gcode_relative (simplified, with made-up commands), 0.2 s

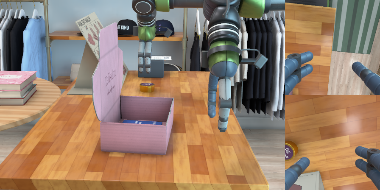R 423 -311 125, 1 2 -100, 9 100 2, 74, tips 0 -47 145, 12 45 147, -12 45 147. L 252 295 148, 0 0 -100, 0 100 0, 64, tips 0 41 145, 12 -40 147, -12 -40 146. Base. Camera 370 1125 422, 4 -96 -27, -100 -5 0

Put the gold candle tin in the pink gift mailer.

T1 G91 G1 X0.5 Y-54.0 Z-1.5 A0.0 B0.0 C0.0 S74.8
T2 G91 G1 X0.0 Y0.0 Z0.0 A0.0 B0.0 C0.0 S63.9
